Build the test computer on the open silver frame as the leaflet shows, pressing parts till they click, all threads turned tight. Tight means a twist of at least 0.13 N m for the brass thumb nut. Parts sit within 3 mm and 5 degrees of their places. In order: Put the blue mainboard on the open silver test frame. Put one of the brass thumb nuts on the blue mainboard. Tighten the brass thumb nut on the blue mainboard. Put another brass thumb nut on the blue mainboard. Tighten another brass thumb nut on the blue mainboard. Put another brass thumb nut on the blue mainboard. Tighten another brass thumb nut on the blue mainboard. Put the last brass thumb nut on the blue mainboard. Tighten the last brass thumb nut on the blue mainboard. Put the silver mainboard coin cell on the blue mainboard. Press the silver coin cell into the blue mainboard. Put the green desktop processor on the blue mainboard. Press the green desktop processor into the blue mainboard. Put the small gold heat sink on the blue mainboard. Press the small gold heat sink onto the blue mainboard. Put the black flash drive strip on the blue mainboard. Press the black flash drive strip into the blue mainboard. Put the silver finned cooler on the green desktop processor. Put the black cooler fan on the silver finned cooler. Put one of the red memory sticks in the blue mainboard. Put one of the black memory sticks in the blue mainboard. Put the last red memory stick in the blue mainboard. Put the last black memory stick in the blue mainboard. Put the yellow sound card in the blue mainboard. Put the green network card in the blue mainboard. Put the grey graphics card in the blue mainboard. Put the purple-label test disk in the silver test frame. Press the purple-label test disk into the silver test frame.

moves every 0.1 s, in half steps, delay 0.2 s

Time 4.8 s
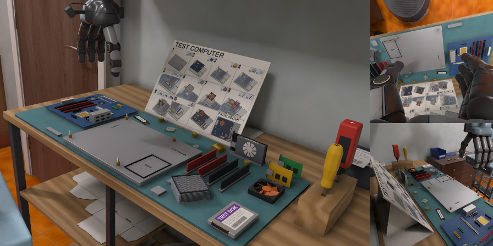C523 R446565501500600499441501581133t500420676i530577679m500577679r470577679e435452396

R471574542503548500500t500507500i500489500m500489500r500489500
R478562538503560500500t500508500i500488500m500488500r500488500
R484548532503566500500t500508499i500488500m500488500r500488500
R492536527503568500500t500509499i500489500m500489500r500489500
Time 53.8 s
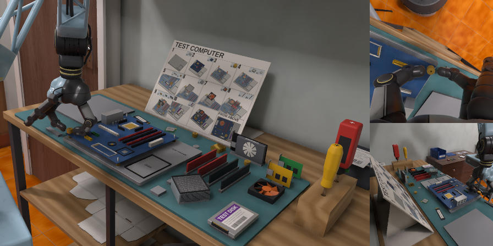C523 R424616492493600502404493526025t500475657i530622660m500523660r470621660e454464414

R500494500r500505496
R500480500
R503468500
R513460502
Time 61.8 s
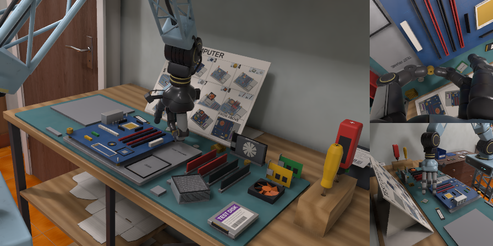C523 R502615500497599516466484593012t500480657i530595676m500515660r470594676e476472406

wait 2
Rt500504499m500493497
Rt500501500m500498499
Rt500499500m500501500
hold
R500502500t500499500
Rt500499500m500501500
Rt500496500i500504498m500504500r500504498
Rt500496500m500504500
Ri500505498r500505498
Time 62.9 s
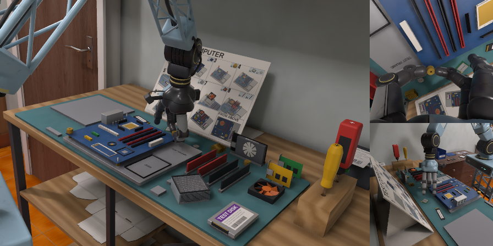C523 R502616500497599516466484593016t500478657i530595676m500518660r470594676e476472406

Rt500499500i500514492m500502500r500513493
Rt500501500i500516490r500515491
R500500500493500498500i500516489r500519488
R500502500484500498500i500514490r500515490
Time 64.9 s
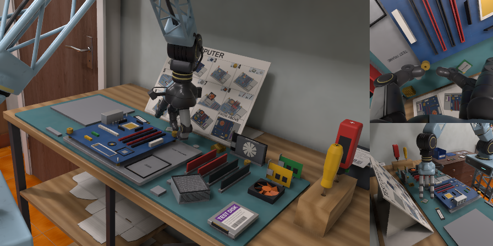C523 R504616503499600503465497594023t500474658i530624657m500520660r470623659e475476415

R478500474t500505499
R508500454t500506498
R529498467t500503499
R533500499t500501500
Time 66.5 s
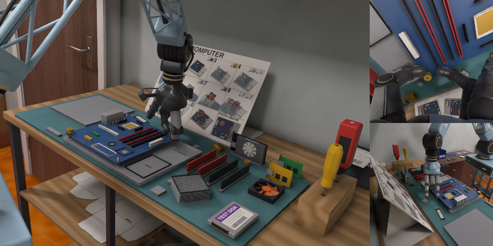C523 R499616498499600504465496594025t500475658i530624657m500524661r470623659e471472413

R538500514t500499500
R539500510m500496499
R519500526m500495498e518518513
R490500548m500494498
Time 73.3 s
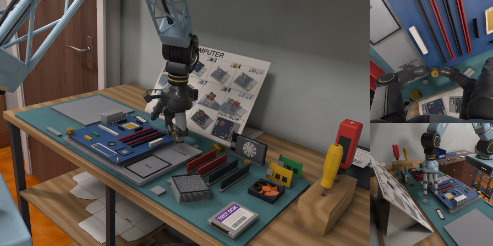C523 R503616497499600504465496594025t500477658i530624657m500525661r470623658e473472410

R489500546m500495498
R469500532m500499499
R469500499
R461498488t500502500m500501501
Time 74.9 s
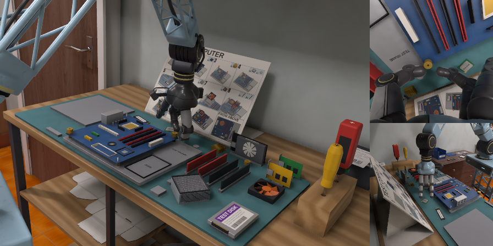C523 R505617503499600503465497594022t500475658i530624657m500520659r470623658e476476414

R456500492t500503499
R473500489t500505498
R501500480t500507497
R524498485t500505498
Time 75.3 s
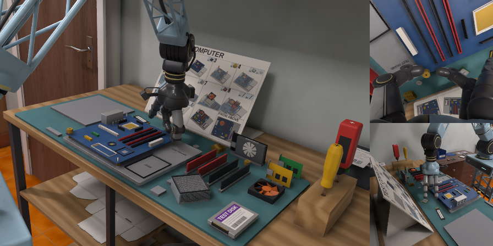C523 R498616501499600504465496594025t500472659i530624657m500521660r470623658e472473414

R528498498t500501500
R517500506500506500500t500499501
R506500503500510500500
R500500500500508500500
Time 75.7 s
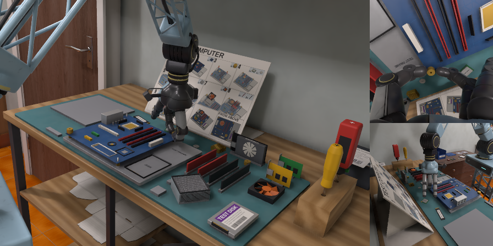C523 R502616499499600504466496594020t500478657i530624657m500521660r470623658e473473412

hold
hold
hold
Rt500502500m500498500r500501499
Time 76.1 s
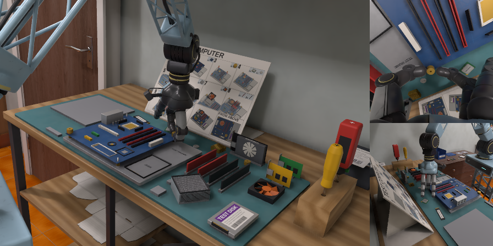C523 R503616499499600504471496595021t500477658i530624657m500521660r470623658e473473413

Rt500505500m500495500
hold
Rt500501500m500495500r500502498
Rm500499500
Rt500505497i500498501m500490495r500501499
Rt500513493i500495504m500481488r500497502
Rt500518489i500492506m500474482r500494505
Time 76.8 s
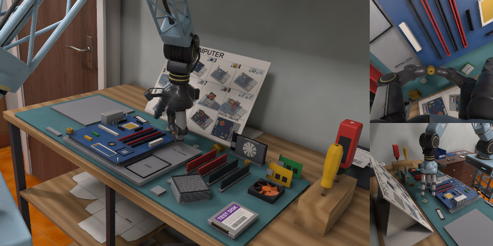C523 R503616499499600504470496595015t500479658i530624657m500517660r470622659e473473413

Rt500516490i500492506m500475483r500492506
Rt500517490i500492506m500474483r500494504
Ri500492505m500474484r500496503
Ri500492505r500499501
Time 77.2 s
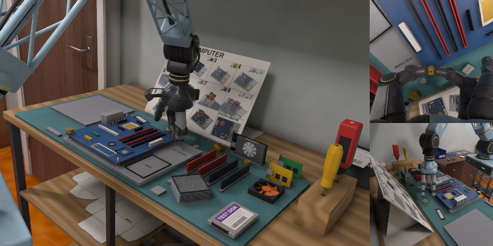C523 R503617499499600504471496596010t500481657i530617663m500515659r470614666e473473413

Ri500492505
R500498500497500500500i500492505m500474483
Ri500492505
R500500500500508500500i500492504r500499500
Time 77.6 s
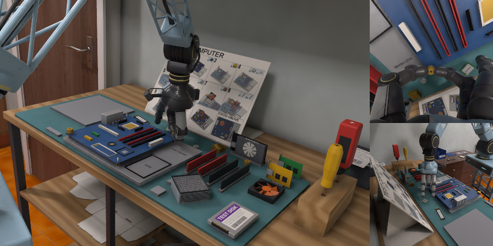C523 R503617499499600504471496596010t500481657i530608669m500515659r470608670e473473413

R500500500500522500500i500492504
R500498500500532500500
R500498500500534500500r500495503
R500498500499536499500r500493504
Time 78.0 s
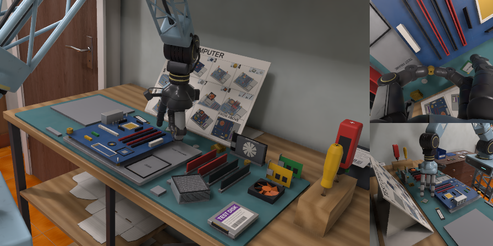C523 R503617499499600503478496598010t500482657i530598675m500515659r470607671e472473414

R500498500499536499500
R500498500500536500500
R500498500500536500500r500497501
R500498500500536500500
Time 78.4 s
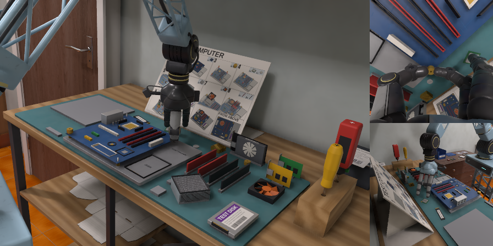C523 R503617499501600503505497600010t500482657i530595676m500515659r470601674e468472416

R500498500500536500500
R500498500500534500500r500497501
R500498500500534500500
R500498500500536500500
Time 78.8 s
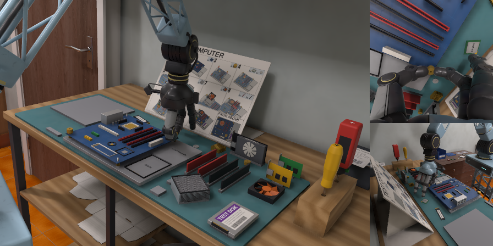C523 R503617499501600503531496595010t500482657i530595676m500515659r470598675e465471418

R500498500499536499500
R500498500499536499500
R500498500500536500500
R500500500500536500500
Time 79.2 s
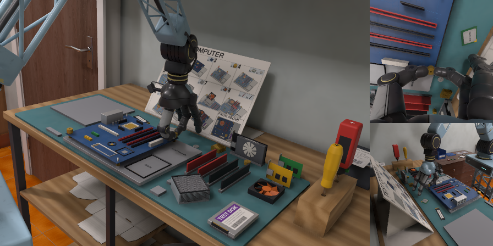C523 R503617499502600503555496584010t500482657i530595676m500515659r470596676e462471420

R500500500500536500500
R500500500500488500500
hold
hold
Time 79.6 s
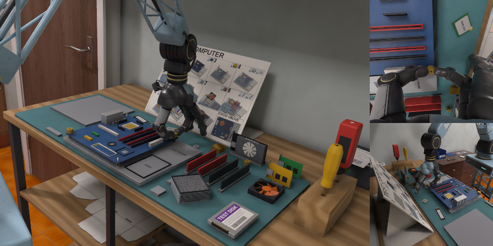C523 R503616499503600502574496567010t500481657i530595676m500515659r470596676e459470422

hold
hold
R500498500500484500500t500509495m500484492r500499500
R500496500500472500500t500501500m500498500r500499500
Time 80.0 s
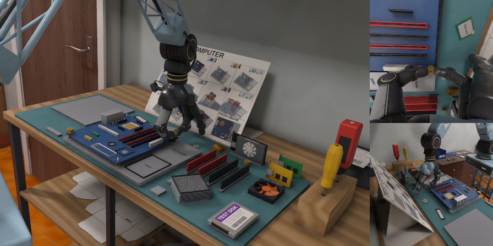C523 R503616499503600503566496575010t500482657i530595676m500515659r470596676e460471421

R500496500500480500500t500499500m500500501r500501500
R500498500500492500500m500500499r500501500
Rt500500499m500500499
Rt500499499m500500499
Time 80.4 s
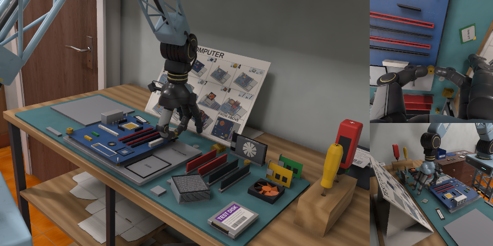C523 R503616499502600503556496583013t500480658i530595676m500516661r470595676e461471420

Rt500496499m500504499
Rt500494499i500514492m500507499r500514492
Rt500494500i500520489r500519489
Rt500494501i500522486m500503501r500520488
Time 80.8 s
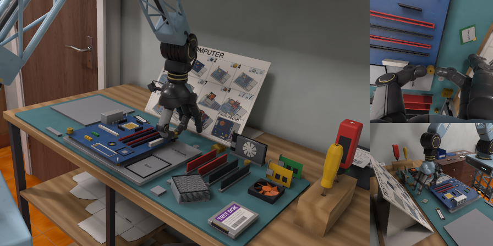C523 R503616499502600503555496584017t500478657i530595676m500518660r470596676e462471420

Ri500516488r500516489
Ri500510492r500510492
Ri500507495r500506494
Ri500504497r500503497
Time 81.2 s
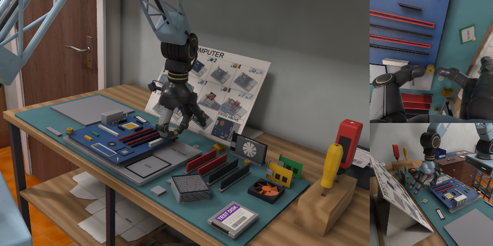C523 R503616499502600503555497584026t500474657i530619661m500523660r470620661e462471420

Rt500498502r500505496
Rr500505496
R499504499501496499500t500502502m500499500
R496504498501482499500t500502500m500497499
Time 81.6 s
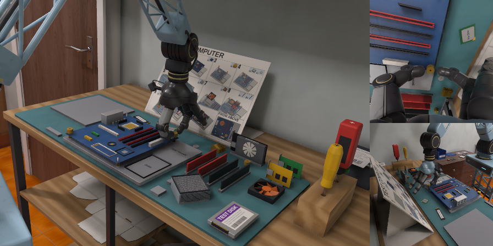C523 R503616499502600502555497584026t500473657i530623659m500523660r470622659e462471420

R496504498501462499500t500504498i500499501m500494497r500498502
R497504500501436499500t500501500m500501500
R500502500501416499500i500503497m500502501r500502498
R499500499501408499500t500500501i500503497
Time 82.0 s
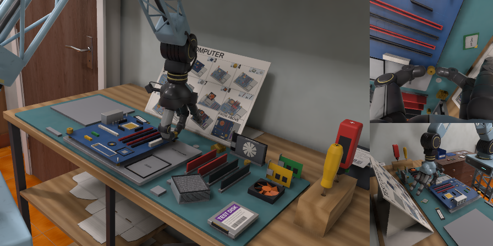C523 R502616499502600503536497593020t500476657i530622660m500519659r470623659e463471419

R499500499500414500500
R500502500500446500500i500504497
R501504501r500503497
Ri500502498
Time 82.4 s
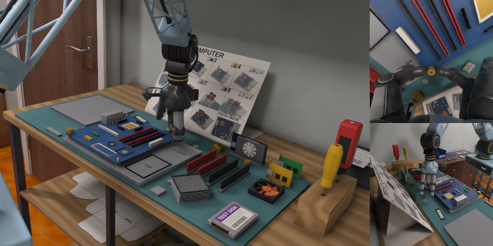C523 R502616499500600504474496596023t500476658i530622660m500522660r470623659e471472414

Ri500501499
hold
hold
R501498501499500501500
R503496500t500502500m500498500r500502498
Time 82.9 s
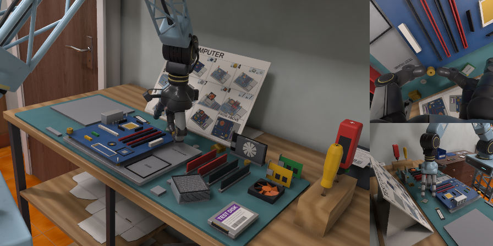C523 R502617499500600504471496596023t500476658i530625657m500522660r470622659e472473413

R503496500t500505500m500495500
R500498500
Rt500504500m500495500
Rt500499500m500495500
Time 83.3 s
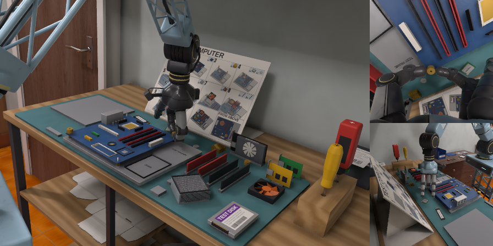C523 R503616499499600503471496596017t500478658i530625657m500519660r470622660e472473413

Rt500501499i500499501m500496498
Rt500508495i500494505m500486492r500500499
Rt500515491i500493506m500477485r500496503
Rt500517490i500493506m500475483r500493505
Rt500518490i500492506m500474483r500494505
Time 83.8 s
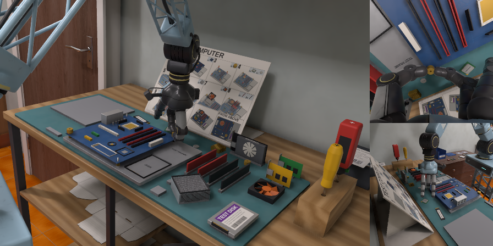C523 R503616499499600503471496596012t500480657i530622659m500515659r470619662e472473413

Ri500492506r500496503
Ri500492506
Ri500492505r500498501
Ri500492505
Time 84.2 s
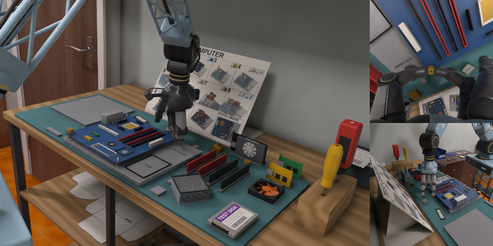C523 R503616499499600503471496596011t500481657i530613667m500515659r470610669e472473413

Ri500493504
Ri500493504r500496502
Ri500494503r500495503
Ri500495502r500494503
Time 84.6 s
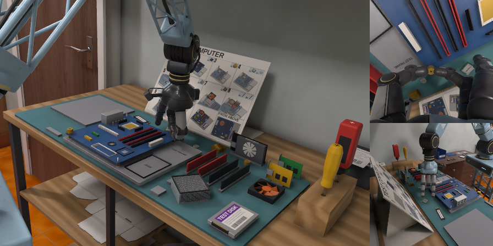C523 R503616499499600504471496596011t500481657i530604672m500515659r470608670e472473413

Ri500496502r500495503
Ri500496502r500496502
Rr500496502
R499498501500506500500
R500498503500516500500
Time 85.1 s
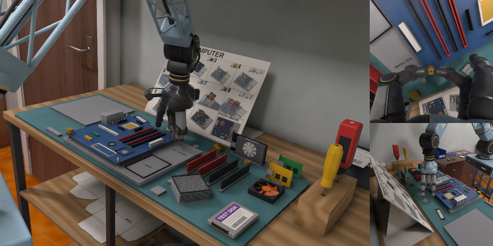C523 R503616499499600504471496596011t500481657i530597675m500515659r470601674e472473413

R500498503500524500500i500499500r500498501
R501498501500528500500
R500498500499528501500
R500498500499528501500
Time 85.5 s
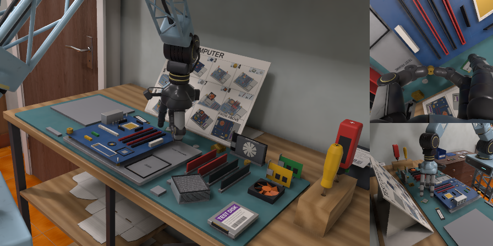C523 R503616499499600504482496598010t500481657i530595676m500514659r470598675e471473414

R500498500499528499500
R499498501499528499500
R499498501500524500500
R500498500500518500500
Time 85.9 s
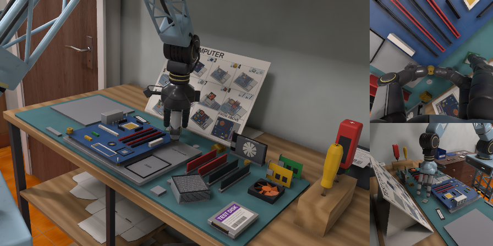C523 R503616499500600503502497600010t500481657i530594676m500514659r470597676e469472416

R500498500500512500500
R500500500500496500500
hold
hold
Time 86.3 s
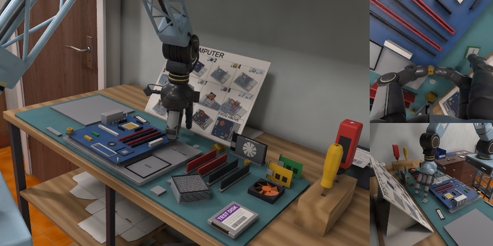C523 R503616499500600504515496599010t500481657i530595676m500514659r470597676e467472417

hold
hold
R500498500500486500500t500511494m500482490r500499500
R500496500500474500500t500503499m500495498r500499500
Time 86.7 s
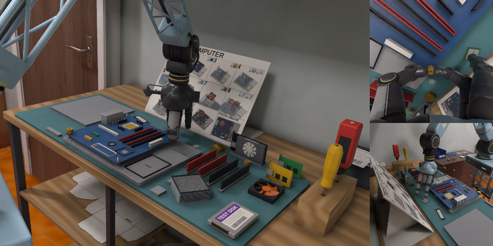C523 R503616499500600504511496599010t500481657i530595676m500514659r470597676e468472416

R500496500500480500500t500499500m500499500r500501500
Rm500500499r500501500
Rt500499499m500500499
Rm500500499
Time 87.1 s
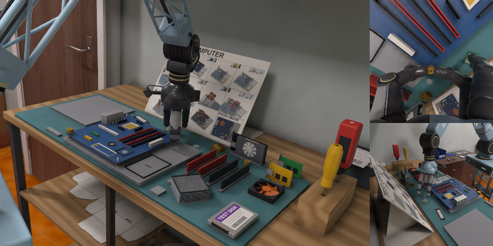C523 R503616499499600504499496600012t500480658i530595676m500515660r470597676e469472415

Rt500497499m500503499
Rt500495500i500512494m500507500r500511494
Rt500494500i500517491m500507500r500519488
Rt500497500i500520488m500504500r500520487
Rt500500501i500516489m500501500r500516488
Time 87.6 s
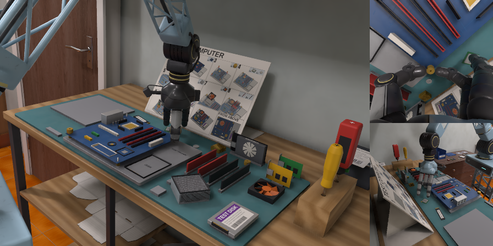C523 R503616499499600504498496600021t500476657i530600674m500520660r470603673e469472415

Ri500513490r500510492
Ri500509493r500506495
Rt500501500i500506495
Rr500502498
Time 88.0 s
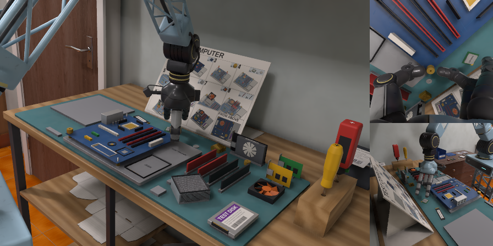C523 R503616499499600504498496600025t500474658i530620661m500523660r470622660e469472415

hold
R499500499500486500500m500499500
R497502500499456499500t500503499i500498502m500496499r500500499
R497502500499448499500t500501500i500501500m500499500r500502498
R499502499500470500500t500503499i500498502m500496499r500502499
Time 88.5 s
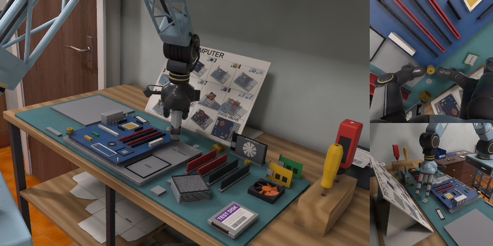C523 R503616499499600504494496600025t500475658i530624657m500522660r470622659e469472415

R500502500500492500500t500501500i500501499m500501501
Rt500500501r500504496
R500500500t500499500
Ri500502498
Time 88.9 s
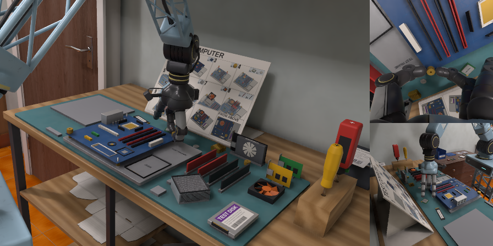C523 R502617499499600503470497595020t500477658i530623658m500520659r470622660e472473414

hold
hold
R501500499i500503497
R501498499t500504500i500502498m500497500
Rt500505500m500495500
